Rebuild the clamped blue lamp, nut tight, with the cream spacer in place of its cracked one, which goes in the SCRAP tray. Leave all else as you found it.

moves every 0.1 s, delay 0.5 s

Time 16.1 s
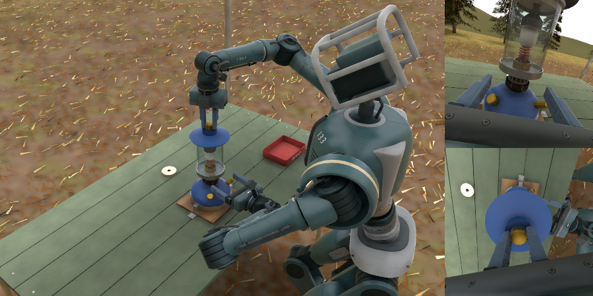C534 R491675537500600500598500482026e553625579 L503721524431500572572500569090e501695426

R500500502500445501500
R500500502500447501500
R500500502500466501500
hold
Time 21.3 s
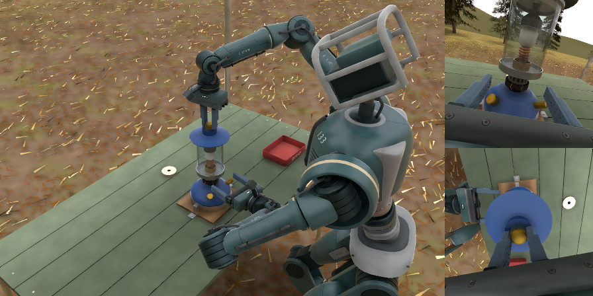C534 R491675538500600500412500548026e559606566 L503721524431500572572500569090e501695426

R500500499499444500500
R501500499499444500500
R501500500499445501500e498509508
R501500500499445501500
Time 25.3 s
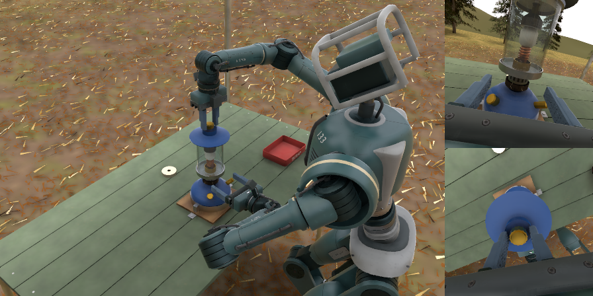C534 R491675537500600500582500557036e552629580 L503721524431500572572500569090e501695426

R500500500500556500500e503488495
R500500500500556500500
R500500500500556499500
R500500500500556499500
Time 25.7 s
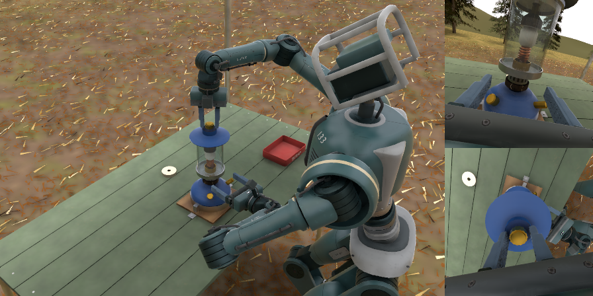C534 R491675537500600500598500482036e553625579 L503721524431500572572500569090e501695426

R500500500501555499500
R500500501501555500500
R500499500500555500500
R500500500500556500500e504487492
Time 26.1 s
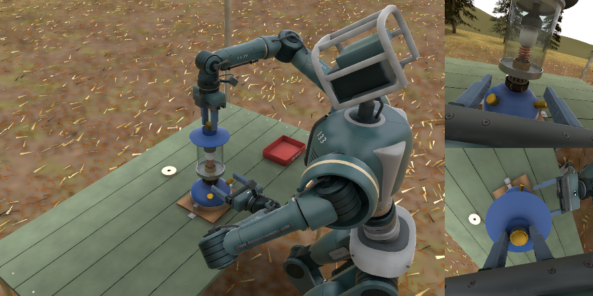C534 R491675537500600500556500417036e555621578 L503721524431500572572500569090e501695426

R500500500500556499500
R500500500500555499500
R500500500500556500500
R500500501500556500500
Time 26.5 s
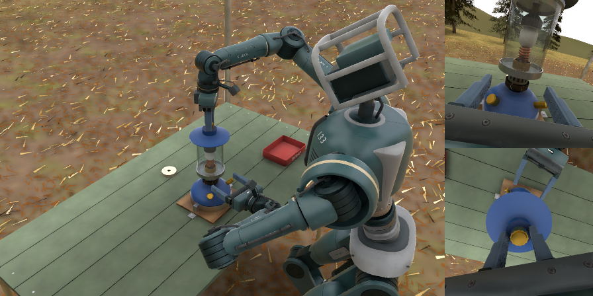C534 R491675537500600500481500402036e556618576 L503721524431500572572500569090e501695426

R500500500500555499500
R499500500500555499500e503487486
R499500500500552499500
R500499500500534500500
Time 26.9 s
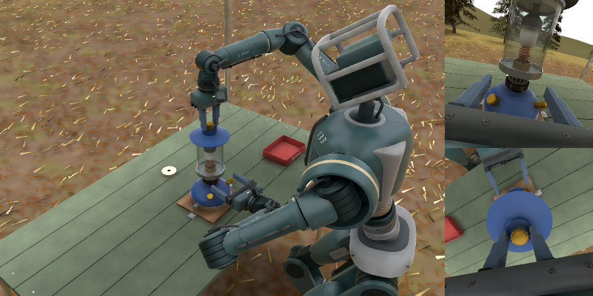C534 R491675537500600500416500445036e557613573 L503721524431500572572500569090e501695426

hold
hold
R500501500500500500464
hold
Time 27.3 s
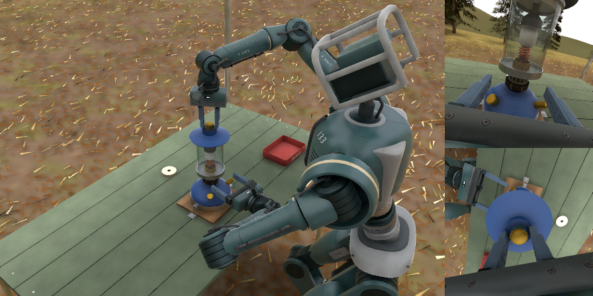C534 R491675538500600500402500522036e559608568 L503721524431500572572500569090e501695426

hold
hold
R500500501500496500500
R500500501500477500500
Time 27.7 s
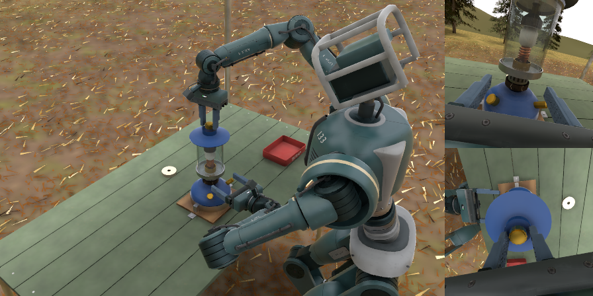C534 R491675538500600500413500550036e559606566 L503721524431500572572500569090e501695426

R500500501500457500500
R500500500500447501500
R500500500500445501500
R500500500500445501500
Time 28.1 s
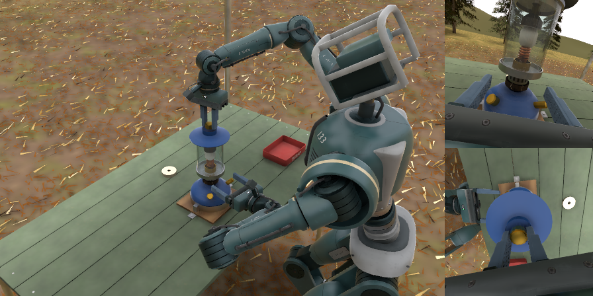C534 R491675538500600500413500550026e559606566 L503721524431500572572500569090e501695426

R500500500500445501500e497510508
R500500500500445501500
R500500500499444501500
R500500500499444501500
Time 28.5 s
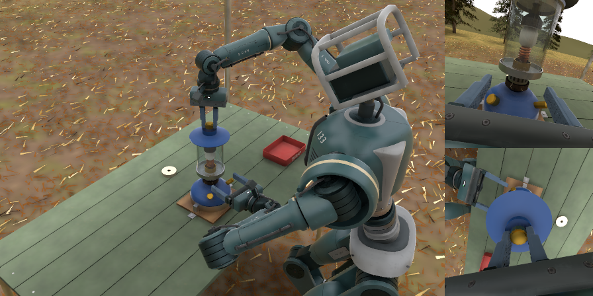C534 R491675538500600500400500502026e558609570 L503721524431500572572500569090e501695426

R501500500499444501500
R501500500499444501500e498508506
R501500500499445500500
R501500500500445500500
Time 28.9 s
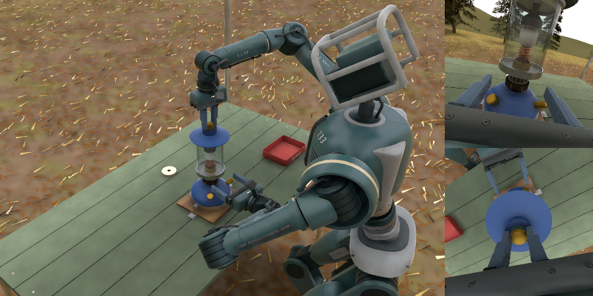C534 R491675537500600500428500430026e557614573 L503721524431500572572500569090e501695426

R501500500500444500500
R501500500499444500500
R501500500499444500500e498508504
R501500500500444500500
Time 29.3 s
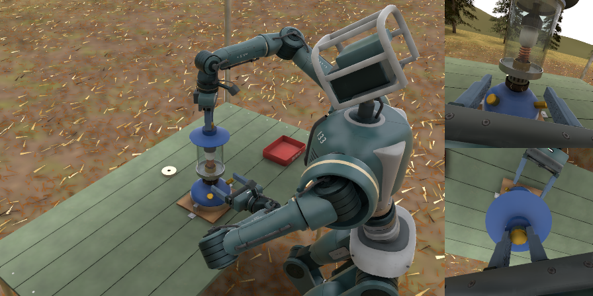C534 R490675537500600500500500400026e555619576 L503721524431500572572500569090e501695426

R501500501500445500500
R501500501499445500500
R501500501500445500500
R501500501500444501500e499505502
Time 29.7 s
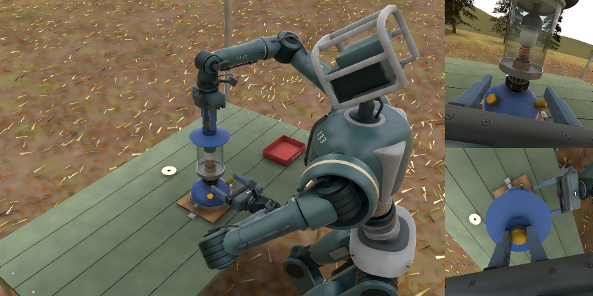C534 R491675537500600500571500430026e554623578 L503721524431500572572500569090e501695426

R500499501500444501500
R500499501500444501500
R500499501499445500500
R500499501499444500500
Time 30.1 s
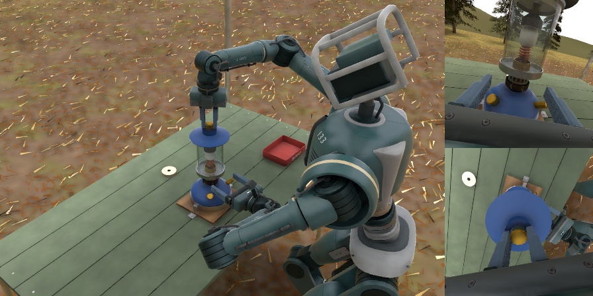C534 R491675537500600500600500502026e552627579 L503721524431500572572500569090e501695426

R500499500500448501500e499504501
R500500500500466501500
hold
hold
